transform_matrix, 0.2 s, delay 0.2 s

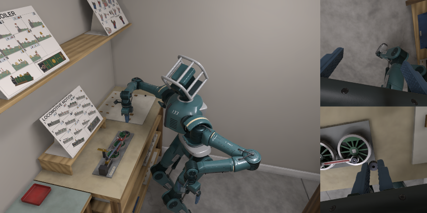R 356 -242 125, -1 0 -100, -50 -86 0, 16. L 189 420 33, 0 0 -100, 42 -91 0, 110. Base. Camera 638 1092 1107, -32 -78 -54, -93 36 2
right matrix: 0.864 -0.503 -0.010 0.356 -0.503 -0.864 0.000 -0.242 -0.009 0.005 -1.000 0.125; gripper: 0.016
left matrix: 0.907 0.422 0.000 0.189 0.422 -0.907 0.000 0.420 0.000 0.000 -1.000 0.033; gripper: 0.110
base: 0.000 0.000 0.000

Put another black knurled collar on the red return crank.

right matrix: 0.985 -0.175 -0.005 0.411 -0.175 -0.985 0.001 -0.148 -0.005 0.000 -1.000 0.124; gripper: 0.007
left matrix: 0.907 0.422 0.001 0.189 0.422 -0.907 -0.001 0.420 0.000 0.001 -1.000 0.033
